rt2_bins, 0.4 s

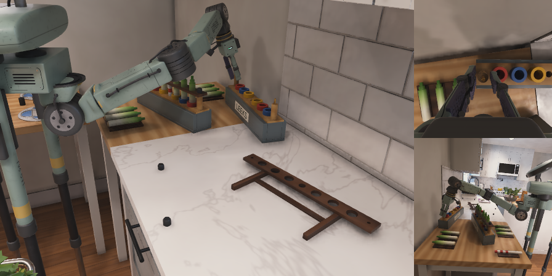R 773 385 123, 33 4 -94, 23 -97 3, 30. Base. Camera 606 -991 512, 3 90 -44, 100 -3 1

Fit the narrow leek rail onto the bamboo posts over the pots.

0 128 128 142 128 128 128 192 128 128 128
